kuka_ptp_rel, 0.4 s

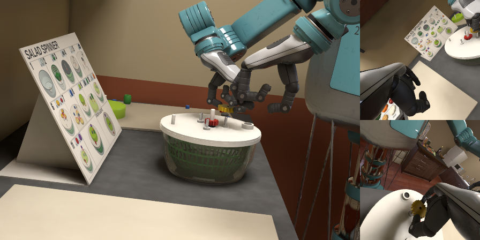R joints 29 38 -26 104 80 -92 -58, 381 -193 149, -1 0 -100, -10 99 0, 20, tips 17 22 106, 17 70 108, 6 45 63. L joints 79 22 -79 71 82 -55 -9, 571 46 222, 0 0 -100, -57 82 0, 10, tips 18 -29 107, 18 -65 108, 7 -44 74. Torso joints 474. Base. Camera 1218 541 402, -67 -70 -25, -74 66 11

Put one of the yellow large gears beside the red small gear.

R: PTP_REL {A1 0.04, A2 -0.13, A3 -0.13, A4 -0.33, A5 -0.13, A6 0.11, A7 -0.22}
R: GRIP(4.6)
L: GRIP(9.8)
